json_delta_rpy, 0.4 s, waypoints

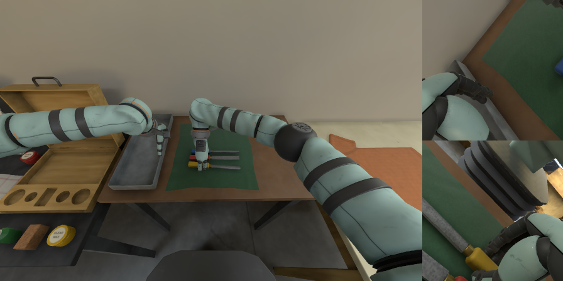R 450 28 14, 0 0 -100, -100 7 0, 17, tips 13 22 105, 17 51 106, 4 52 105. L 506 177 70, -15 1 -99, -99 6 15, 81, tips 13 10 103, 18 -88 105, 3 -89 105. Base. Head 0 39. Camera 165 1 479, 66 0 -75, 0 -100 0

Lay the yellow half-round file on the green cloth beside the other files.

{"right": {"position": {"x": -0.2, "y": -0.6, "z": -1.6}, "rotation": {"roll": 0.0, "pitch": 0.0, "yaw": -0.2}, "grip": 0.33, "thumb": {"thumb_x": 0.5, "thumb_y": -4.0, "thumb_z": -0.1}, "index": {"index_x": 0.0, "index_y": 8.3, "index_z": -0.1}, "middle": {"middle_x": 0.0, "middle_y": 6.5, "middle_z": -0.2}}, "left": {"position": {"x": 0.4, "y": 0.1, "z": 0.3}, "rotation": {"roll": 0.1, "pitch": 0.0, "yaw": 0.0}, "thumb": {"thumb_x": 0.3, "thumb_y": -0.4, "thumb_z": 0.3}, "index": {"index_x": 0.0, "index_y": -1.4, "index_z": -0.1}, "middle": {"middle_x": 0.1, "middle_y": -0.1, "middle_z": -0.1}}, "base": {"forward": 0.2, "left": -0.1, "turn_left": 0.0}}
